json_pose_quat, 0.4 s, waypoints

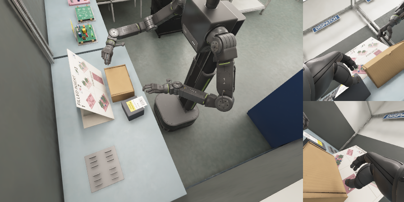R 633 -122 1003, 32 52 -79, 41 68 61, 33, tips 13 16 105, 20 62 105, 5 62 106, -8 34 55, -18 32 50. L 455 144 964, 73 -27 -63, -63 9 -77, 22, tips 13 -22 104, 20 -56 105, 5 -58 105, -8 -34 55, -18 -33 50. Base. Camera 680 694 1839, -23 -45 -86, -94 35 7
{"right": {"position": [0.633, -0.122, 1.003], "rotation": [0.088, 0.256, 0.911, 0.311], "gripper": 0.033, "thumb": [0.013, 0.016, 0.105], "index": [0.020, 0.062, 0.105], "middle": [0.005, 0.062, 0.106], "ring": [-0.008, 0.034, 0.055], "little": [-0.018, 0.032, 0.050]}, "left": {"position": [0.455, 0.144, 0.964], "rotation": [0.222, -0.566, 0.703, -0.369], "gripper": 0.022, "thumb": [0.013, -0.022, 0.104], "index": [0.020, -0.056, 0.105], "middle": [0.005, -0.058, 0.105], "ring": [-0.008, -0.034, 0.055], "little": [-0.018, -0.033, 0.050]}, "base": [0.000, 0.000, 0.000]}

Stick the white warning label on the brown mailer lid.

{"right": {"position": [0.632, -0.121, 1.002], "rotation": [0.088, 0.255, 0.911, 0.312], "thumb": [0.013, 0.017, 0.105]}, "left": {"position": [0.442, 0.195, 0.942], "rotation": [0.334, -0.607, 0.630, -0.351], "gripper": 0.024, "thumb": [0.013, -0.021, 0.104], "index": [0.020, -0.058, 0.105], "middle": [0.005, -0.058, 0.106], "ring": [-0.009, -0.034, 0.055], "little": [-0.018, -0.033, 0.051]}}
